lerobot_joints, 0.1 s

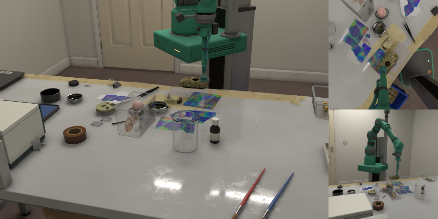R joints -64 10 30 96 -13 51 50, 275 442 68, 0 1 -100, 0 -100 -1, 0. Torso joints 497. Camera 962 1408 539, -43 -79 -44, -87 49 -3
{"j1.pos": -63.9, "j2.pos": 10.4, "j3.pos": 29.7, "j4.pos": 95.6, "j5.pos": -13.3, "j6.pos": 51.2, "j7.pos": 50.2, "grip.pos": 0, "t1.pos": 497.4}

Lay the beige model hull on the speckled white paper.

{"j1.pos": -59.9, "j2.pos": 5.8, "j3.pos": 31.8, "j4.pos": 101.3, "j5.pos": -12.6, "j6.pos": 47.9, "j7.pos": 47.4, "grip.pos": 0, "t1.pos": 497.3}
